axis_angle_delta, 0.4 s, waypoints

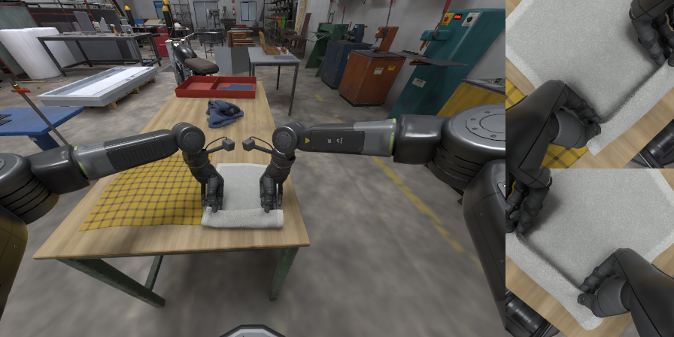R 470 -46 834, -71 7 -70, 70 22 -68, 0, tips 17 36 125, 21 52 126, 8 50 125, -12 47 122, -27 49 109. L 473 109 833, -71 -7 -71, -70 23 68, 0, tips 16 -37 125, 22 -52 126, 7 -51 126, -13 -47 122, -28 -49 109. Base. Camera 170 0 1266, 74 -1 -67, -1 -100 0

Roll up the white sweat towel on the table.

right position: 0.6 0.0 -0.6; rotation: -0.01 1.00 0.02 1.8; gripper: 0.0; thumb: 0.4 4.5 -2.6; index: -0.2 -2.5 -1.3; middle: -0.3 -1.1 -0.6; ring: 0.0 0.0 0.0; little: 0.0 0.0 0.0
left position: 0.6 0.0 -0.7; rotation: -0.02 1.00 -0.01 1.9; thumb: 0.5 -4.3 -2.5; index: -0.4 2.8 -1.4; middle: -0.2 1.3 -0.8; ring: 0.0 0.0 0.0; little: 0.0 0.0 0.0
base: 0.0 0.0 0.0
